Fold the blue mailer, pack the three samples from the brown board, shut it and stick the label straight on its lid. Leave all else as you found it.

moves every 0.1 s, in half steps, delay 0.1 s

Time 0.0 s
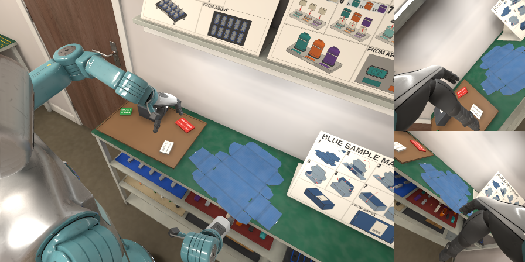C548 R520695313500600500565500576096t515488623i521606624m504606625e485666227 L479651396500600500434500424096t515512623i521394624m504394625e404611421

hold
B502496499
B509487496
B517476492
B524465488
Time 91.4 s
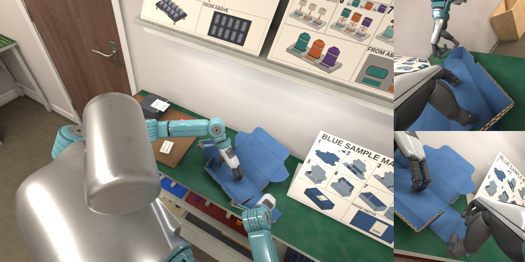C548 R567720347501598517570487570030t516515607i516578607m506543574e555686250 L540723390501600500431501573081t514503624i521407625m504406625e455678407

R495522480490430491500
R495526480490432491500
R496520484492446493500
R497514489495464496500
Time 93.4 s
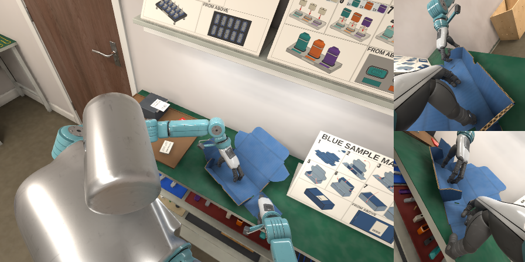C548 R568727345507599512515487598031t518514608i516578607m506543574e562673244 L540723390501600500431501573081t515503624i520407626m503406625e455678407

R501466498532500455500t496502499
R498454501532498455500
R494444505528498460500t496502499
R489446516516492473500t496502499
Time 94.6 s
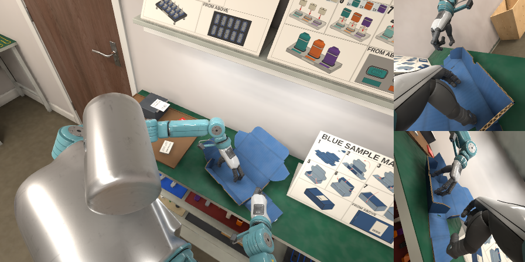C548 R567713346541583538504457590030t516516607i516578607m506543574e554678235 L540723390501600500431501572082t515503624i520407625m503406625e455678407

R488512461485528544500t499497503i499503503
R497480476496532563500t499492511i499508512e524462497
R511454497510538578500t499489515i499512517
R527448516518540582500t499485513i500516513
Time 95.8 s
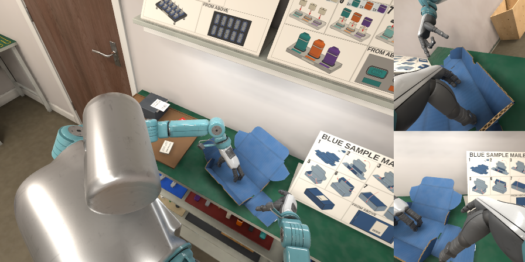C548 R573703348462577552581500558072t515488623i515606623m506543574e557675238 L540723390501600500431501572082t515503624i520407625m503406625e455678407

R491510495495486488500t500503501i500491502
R481518488490474476500t500509502i500489502
R476530483485462466500t500511501i500489501
R474540482483454459500t500511501i500489495
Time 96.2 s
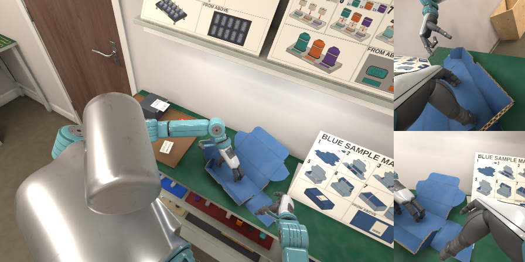C548 R570706346466583543573494568062t515493624i515596626m506543574e557674237 L540723390501600500431501572082t515503624i520407625m503406625e455678407

R477548487481450457500t500509498i500489490
R481554492480450455500t500509493i501488484
R488558497480450455500t500511486i500495491
R494560500481452459500t500511484i500497492
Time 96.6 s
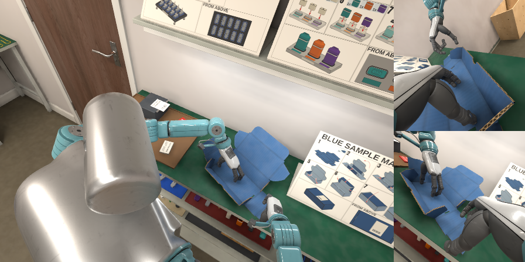C548 R566716343484596521540487591040t516506621i516580613m506543574e559672238 L540723390501600500431501572082t515503624i520407625m503406625e455678407

R498548501484462468500t500508494i500497497
R499532504490474478500t500508502i502489494m500500498
R499516502495488488500t500501497i500499498m499500500
Rt500504496i500497499m500500499
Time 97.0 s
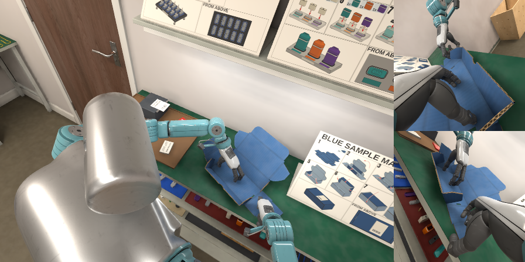C548 R566725342501600509514491599026t516517613i517574607m506543573e560674242 L540723390501600500431501573082t515503624i520407625m503406625e455678407

Rt500498494i499505501m500500501
R501500502500500500500t500498498
hold
hold
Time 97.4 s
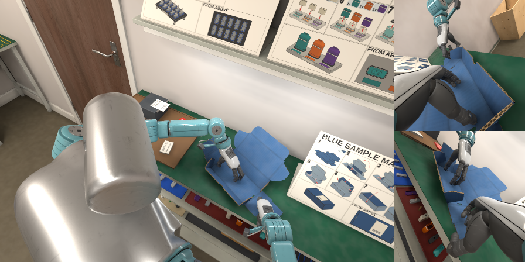C548 R566725342502600509514491599029t516517607i516577607m506543574e560675242 L540723390501600500431501572082t515503624i520407625m503406625e455678407

R502502501
R502504501
R505510504
R507514506
R507514506
R507510506
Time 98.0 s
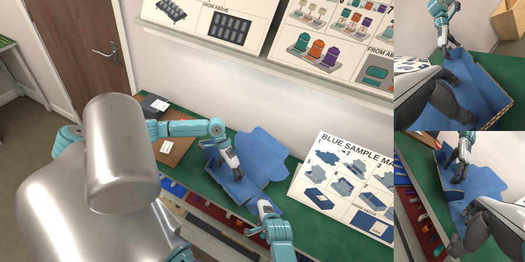C548 R567727343502600509514491599030t516516607i516578607m506543574e559676243 L540723390501600500431501572082t515503624i520407625m503406625e455678407

R508508507
R510508507
R512508508
R512508508
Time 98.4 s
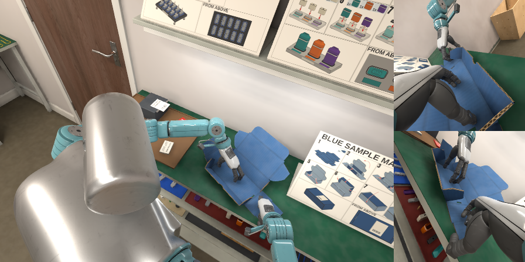C548 R568727344502600509514491599030t517516607i516578607m506543574e560676245 L540723390501600500431501572082t515503624i520407625m503406625e455678407

R512508508
R510506507501500498500t498499500
R509500505509500490500
R510492503519500478500
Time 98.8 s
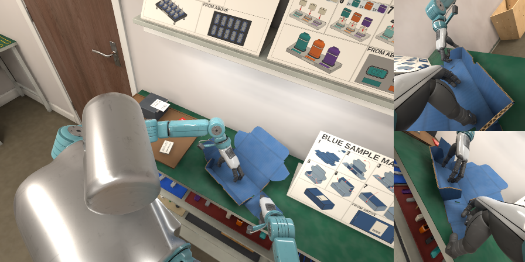C548 R569727345502600509514491599031t518515607i516578607m506543574e560676246 L540723390502600500431501572082t515503624i520407625m503406625e455678407

R506480502527500464500t496501499
R503470503531498457500
R503476503523498471500t496502499
R503490503510500488500t496502499
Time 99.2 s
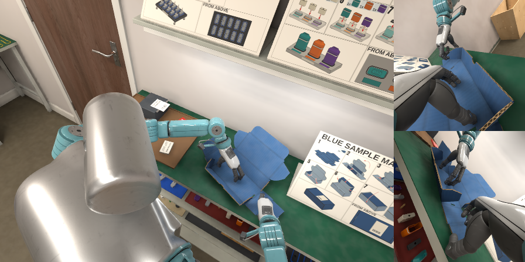C548 R570723346524594525510472596031t517514607i516578607m506543574e555678239 L541723390501600500431501572082t515503624i520406625m502406625e455678407

R505498504t496502499
hold
hold
R503488505507496490500 L493530502
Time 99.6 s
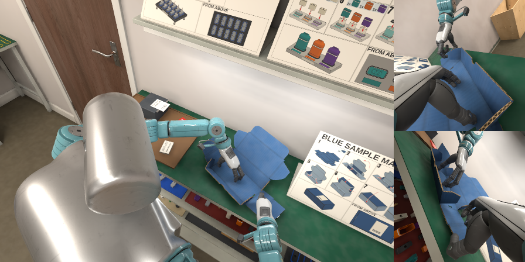C548 R570722346529591529508468594030t515515607i516578607m506543574e554680237 L541723390501600500431501572082t515503624i520406625m502406624e455678407

R500478508514494481500 L493534502
R497470512519496478500
R497466516517496478500
R494464521509492484500
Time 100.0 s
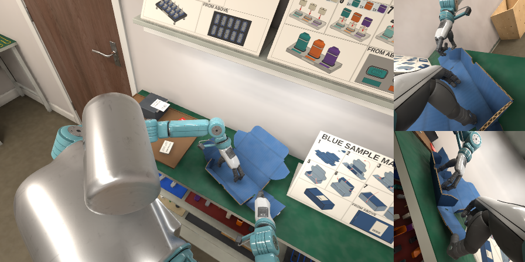C548 R570718347537585537502460591030t515515607i516578607m506543574e551682235 L541723390502600500431501572082t515503624i520406625m502406624e455678407

R491464524499488489500
R486466527494486492500t499502499
R485470531493486494500
R482474534495488496500
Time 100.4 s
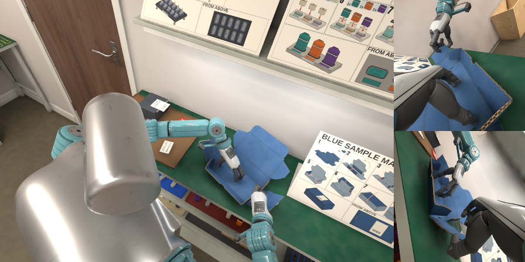C548 R567711351542581541492459591030t515515607i516578607m506543574e553681237 L541723390502600500431501572082t515503624i520406625m502406624e455678407

R487480531499492498500t499501499
R510504503504504501500t499501500
R530532469508516507500
R532546455512522510500t501500500
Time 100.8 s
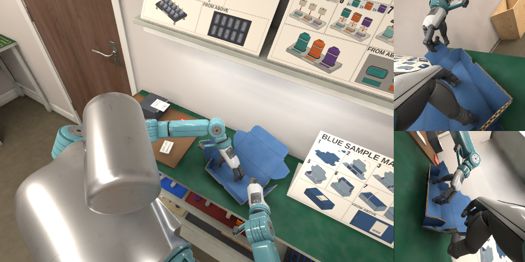C548 R565708355542581541488460591029t514517607i516578607m506543574e555681241 L541723390501600500431501572082t516503624i520406625m502406624e455678407

R521546458509524513500t502499500
R504532457492526529500 L491530502
R494516457479524544500 L491528502
R492506471482514532500
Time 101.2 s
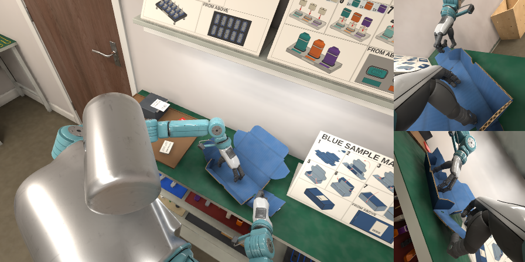C548 R569716345538585537510457590029t516517607i516578607m506543574e547684233 L541723390501600500431501572082t515503624i520406625m502406624e455678407

R495502490492506512500t500499500
hold
hold
hold
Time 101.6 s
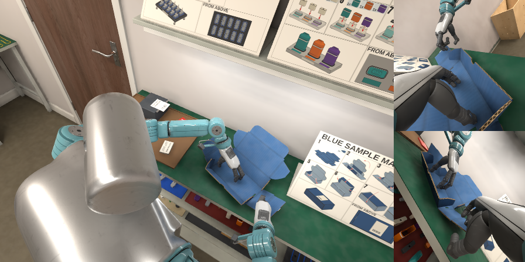C548 R567717341527592528522466591030t516516607i516578607m506543574e550681233 L541723390501600500431501572082t515503624i520406625m502406624e455678407

R511474505506516535500t499495507i499506508
R520448510513532569500t499491513i499511516e529472508
R532442520515540584500t500486516i500512516
R539454530517540584500t500483511i501516509
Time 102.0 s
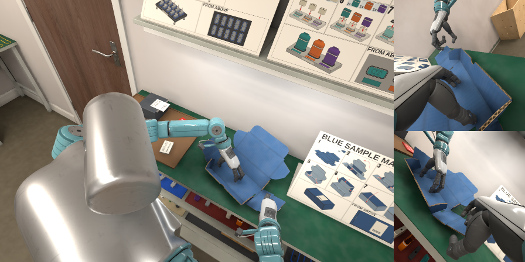C548 R568712342508595531540469586038t515511613i515584616m506543574e552678233 L541723390501600500431501572082t515503624i520406625m502406624e455678407

R544468540517540584500t500482504i501512503
R544482542517538578500t501488500i500510500
R529492529511524549500t500493499i500506499
Rt500497499
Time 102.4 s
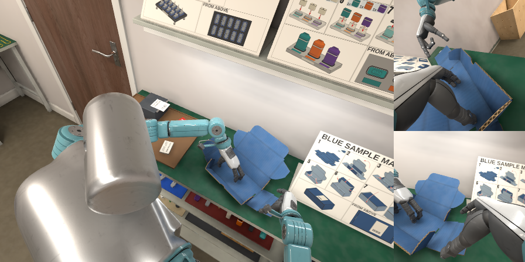C548 R575703350464581546574495567067t515491624i515602625m506543574e556679242 L541723390501600500431501572082t515503624i520406625m502406624e455678407

R503502503499502502500
R502502501
hold
hold
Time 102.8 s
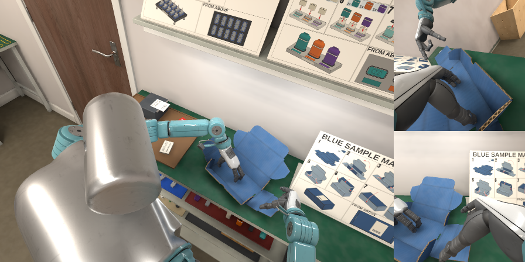C548 R576703351459577549577500564072t515488623i515605624m506543574e556680243 L541723390501600500431501572082t515503624i520406625m502406624e455678407

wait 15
Rt500497499i500504498m500501504
Rt500490496i502512494m499510522
Rt500482490i504516491m498542540
Rt500480486i505520486m498573532
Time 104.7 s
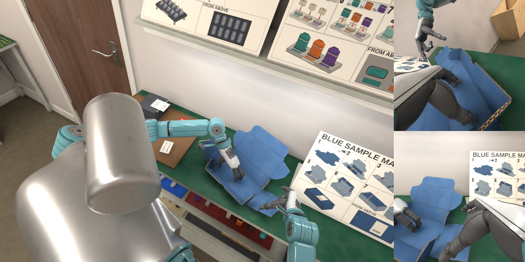C548 R576703351459577549577500564082t515482621i516612621m505547588e556680243 L541723390501600500431501572082t515503624i520406625m502406624e455678407

Rt500485487i504515488m499572513
Rt501492492
Rt499497496m500523492
Rt500499498m500510496
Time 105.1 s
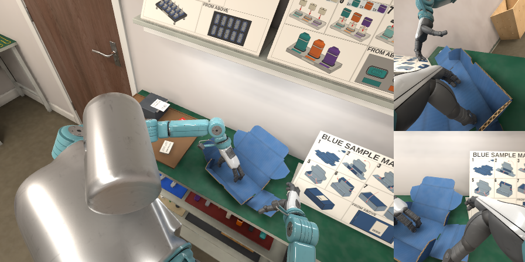C548 R576703351459577549577500564096t516465607i521629608m504623611e556680243 L541723390501600500431501572082t515503624i520406625m502406624e455678407

R501506502502500501500t499499499
R497530510508500507500
R491560518516500515500
R481570530520500518500
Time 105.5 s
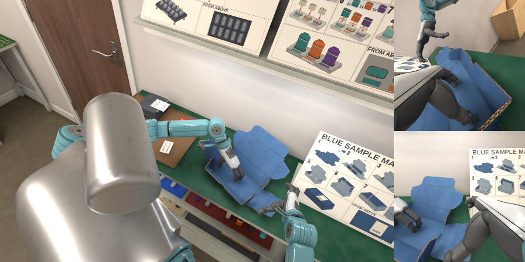C548 R576707352457574552577500564096t515464606i521630607m504630608e555682243 L541723390501600500431501572082t515503624i520406625m502406624e455678407

R474564538520500516500
R469554543514500510500
R466544544
R467532540
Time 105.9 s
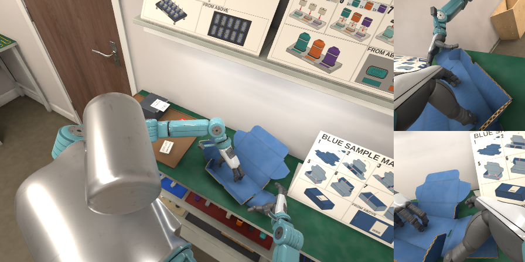C548 R570719360450562560577500564096t515464606i521630607m504630608e549691248 L541723390501600500431501572082t515503624i520406625m502406624e455678407

R473520534t500502502i500497502m500498502
R486510521t500508507i500491507m500492507
R493504510t501512510i501498501m500488510
R496500507i501501499m500487509
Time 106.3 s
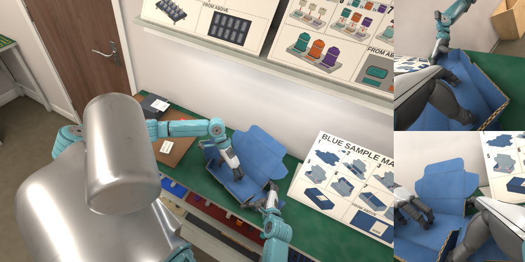C548 R565723366450562560577500564096t513465608i520627610m504626612e546695253 L541723390501600500431501572082t515503624i520406625m502406624e455678407

R496500507t503511508m500487508
R496500507t504510507m500489507
R495502509t504510506m500496503
Rt504504504m500499501
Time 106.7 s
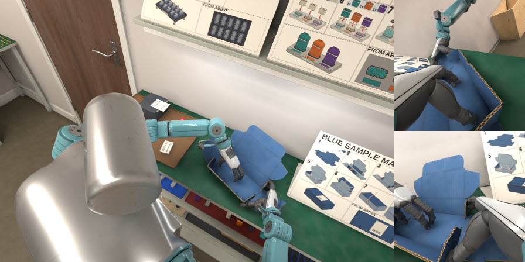C548 R565722366450562560576500564096t511471614i520629607m504612623e546695253 L541723390501600500431501572082t515503624i520406625m502406624e455678407

R495500509t504504502i501494504m500498500
Rt504513505i500487507m500493500
R495500509t505524509i500482509m500489501 L493526502t500498500i501500500
R495500509i501486507 L493518502i501499500m502499501
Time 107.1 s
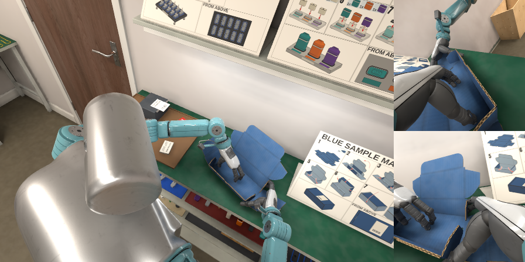C548 R565722366450562560577500564096t511476616i520623611m504608623e545695253 L541723390501600500431501572082t515503624i520406625m502406624e455678407

R495500509t504523508i501489506m500489503 L493508502i501502500m502503501
Rm500488503 L501482504t500492500i500508500m502509501
Rt503519504i500494503m500486503 L508452507t500487500i500512500m501513501
Rt499518503i500494503m499482503 L512412508t500487500i500512500m500512500
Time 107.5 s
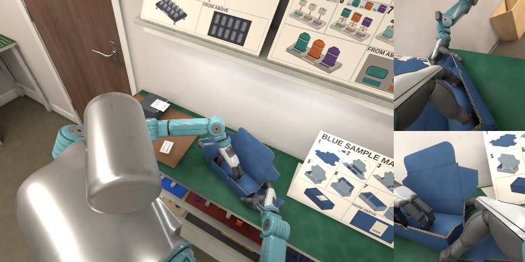C548 R564722368450562560577500564096t515489622i520611617m505606624e545696254 L540720391500600500431501572072t515498624i521411625m504411625e455677408

Rt497520502i501491504m500478501 L506392508500498500500t500488500i500505500m500505500
Rt496521502i501493504m500477501 L493392517500484500500t500496500i500505500m500505500
R500504500499500502500t496522502 L478406525500466500500t500497500i500504500
Rt496523502m500477500 L463434539500442500500t500497500m500502500
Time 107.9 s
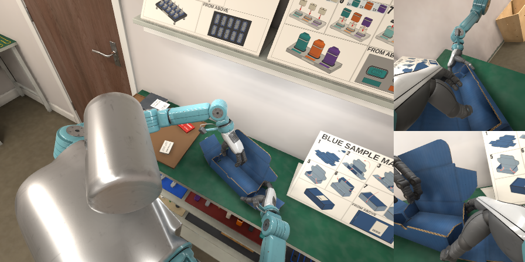C548 R564722368450562561577499564096t514490622i521607620m505604625e545696254 L540699393501600500426500567051t515486624i521420625m504420626e457669412

L451464554499426502500t501483498i500511499m500506499
Rt497522502i500497501 L442490562498420501500t500499500i500501500m500501500
Rt497520502 L442502564498418499500i500498500
Ri501498501 L442506564500416500500
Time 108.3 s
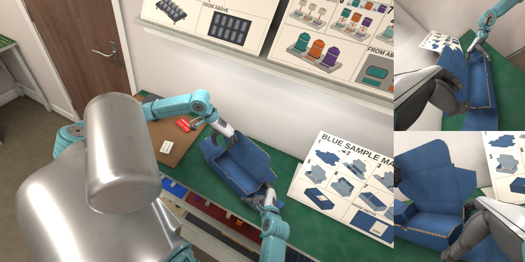C548 R564722368450562561577499563096t513490622i521607621m505604625e545696254 L530692405500600500402500520038t515478624i521426625m504424625e442669420

Rt497519503i501499501 L442506562500418500500
Rm499478501 L450506556500426500500m500499500e454502507
Rt497518502i500499500 L457506548500438500500
Ri500501500 L475504528499462502500
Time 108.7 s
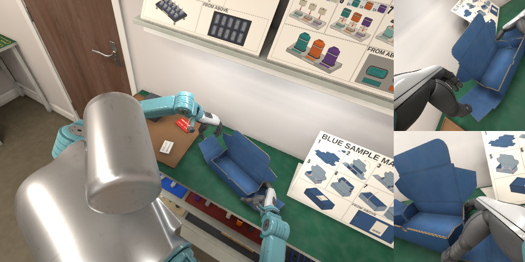C548 R564722368450562561577499563096t512489622i522608621m505604625e545696254 L518693417501600501407501464047t515484624i521422625m504423625e429671423

Rt498517503m499479501 L491502510
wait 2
Ri500499500
hold
Rt499516502m500481500
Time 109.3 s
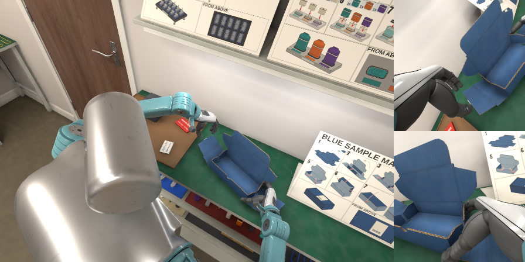C548 R564722368450562561577499564096t511489622i522609620m505604626e545696254 L516693420500600500411500453047t515484624i521422625m504422625e428671423

Rt499515502
hold
L500502500
Rt499515502
hold
Rt499516503m499479501 L490506512497494497500
Rt499517503 L470520537488482492500
Rt499518503 L462542551483474489500
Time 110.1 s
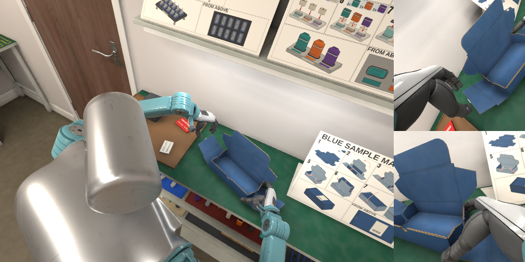C548 R564722368450562561577499564096t512489622i522609620m506604626e545696254 L514694421502600498413501451047t515484624i521422625m504422625e426672423

Rt498515502i499490503 L469568541481472486500
Ri499489503 L484578520485476487500
L494570507492486493500
Rt498514502i500494502 L503550497
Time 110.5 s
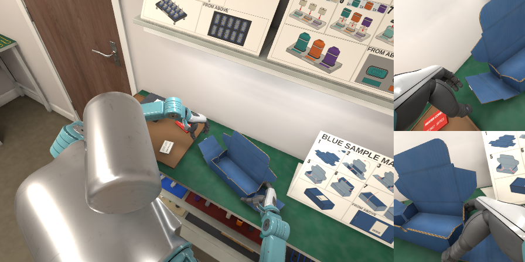C548 R564722368450562561577499564096t512489622i521605621m505604626e545696254 L509708428511598487423500436047t515484624i521422625m504422625e414678420

L515524484
Rt498513502 L525496472507506506500
L537466461522516517500
Rt499510502i500496502m499485501 L540450457527528521500
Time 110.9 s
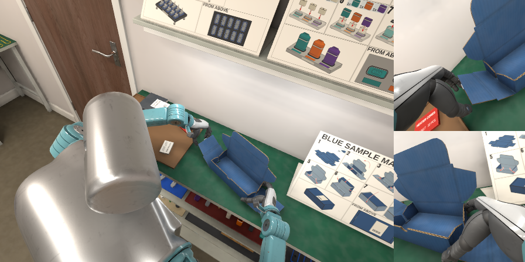C548 R564722368450562561577499564096t511490622i521605622m505604626e545696254 L514709423506600493421500439047t515484624i521422625m504422625e421680418

Rt501507501i500498501m498487501 L535452465517540511500
Rt502502500i500501500m498489500 L530462469505550504500
Rt502500499i500503499m498491500 L529470467500554500500
Rt501500500i500501500m500495501 L529480458503560497500
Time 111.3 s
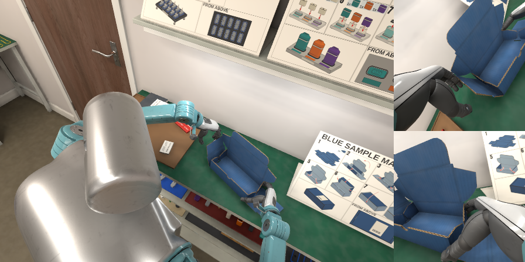C548 R564722368450562561577499564096t512489622i521607622m505604626e545696254 L519701417500600501407500464047t515484624i520423625m504422625e428676420

Rt500501501i500499501m501500501 L534496441511572491500
Ri500498501m501502501 L536510435514580489500
Rt504503502i501499499m501503499 L536522434507588498500i507493501
Rt507504503i502499500m500503499 L541536433503592505500i508488502
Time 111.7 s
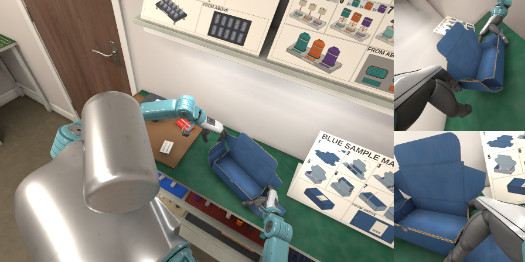C548 R565722366450562560577500564096t505482619i519611620m505605626e546694253 L525698412509599507401508510042t515484624i516431624m503424625e429673422

Rt505502501i501500499m500503498 L536532475504584501500i506491501
Rt505498500i500505497m499506497 L525534486499580496500i505490501
R497500503t507499499i500508495m499507496 L520538497496572491500i503491501
Rt507499499i500510494m499504497 L515538500495554490500
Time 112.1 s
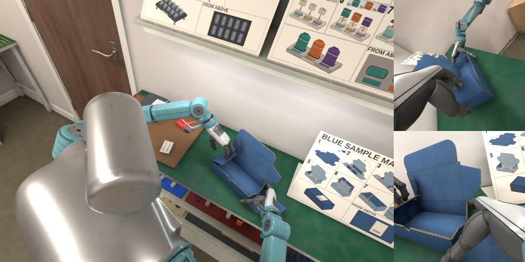C548 R564722367449562560577500564096t511481620i521615617m505610623e545696254 L532705404513599501425509565047t515484624i524421626m504422625e439672420

Rt506505502m499500500 L508536502494528492500i501496500
Rt501511505i500498502m499496502 L501532502495510494500i500499500
Rt500511504 L498530501i500501500
Ri500494503 L498530501502498501500t500495500i497504499m500505500
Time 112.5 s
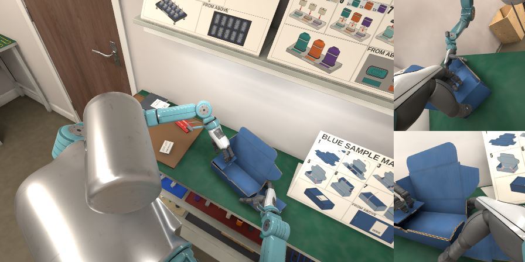C548 R564722367450562560577500564096t515484621i521622614m504612623e545696254 L533712404518598494439516578050t515484624i525417626m504423625e444674416

Rt501508502i500495503m500496501 L500530500507498506500i497510499
Rt500507502i500495503m500495501 L501530498512498510500t500491500i497512500m500499500
Rt500507502i500495502 L500526500515498513500t500490500i499512500m500497500
L497522503515498513500t500490500i499499500
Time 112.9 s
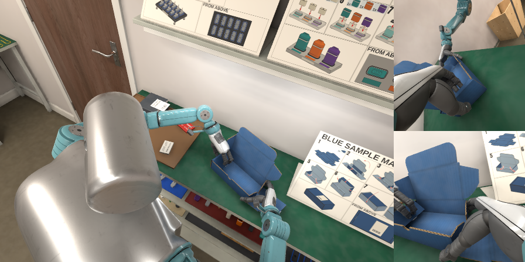C548 R564722368450562561577500564096t515488622i521620615m504610623e545696254 L533718404514599499438509578037t515478624i521427626m504425625e444676415

Rt500508503i500494503m500495501 L497516503515498513500t500500499i500501500m500503500
Rt500509503m500494501 L497510503514498510500t500500499i500502499m500505500
Rt500511503 L498506501510498509500t500499499i500507499m500507500
Rt501513503i500496502m500492501 L498504501507498506500i500506499
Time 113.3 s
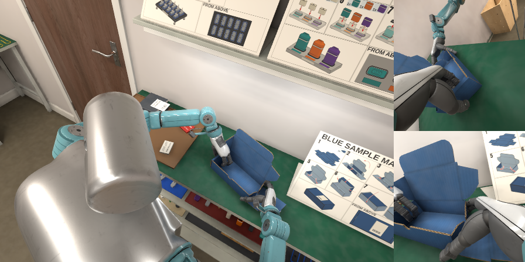C548 R564722368450562561577500564096t515489623i521616617m504611623e545696254 L532721405506599509437496577031t515473624i521428625m504426625e446674415

Rt500513503i500495502m500491501 L497502503
L495500503498500499500t500498500i500504500m500502500
Rt500513503i500495503m500489502 L494498505492502493500t500497500i500504500
Rt499515503i500495502 L496496505484502485500t500496499i500505499m500502499
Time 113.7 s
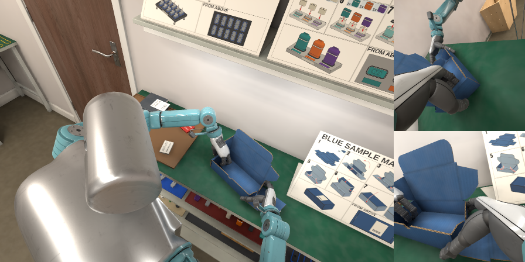C548 R564722368450562561577500564096t516491624i521615617m504611623e545696254 L532721405505599510436495577025t515471623i521431625m504431625e447674415

L496494507473504478500t500494499i500507499m500503500
Rt499516503i500494502m500488502 L496494507470504474500t500494498i500508498m500504499
Rt498517502i501494502m500486501 L496496507474504476500t501494499
L497498503478504481500t501494499i500508498m500503499
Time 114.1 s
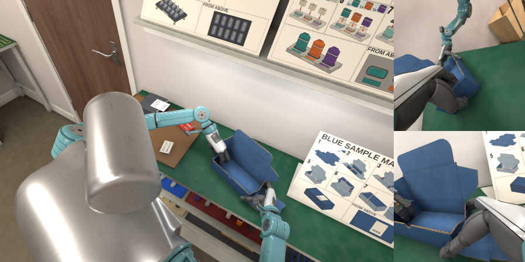C548 R564722368450562561577500564096t516493624i521614618m504611624e545696254 L531720406520598492439519577016t515465622i521434625m504434625e442678415

Rt498518503i501493503m500485502 L498500501482502484500t501494499i499508498
Rt498518503i500493503m499484502 L500500500493500494500t501493498i499510498m500504499e495500503
Rt498520503 L502502499513498512500t501491497i499510497
L506504495530496526500t501489496i500511497m500504499
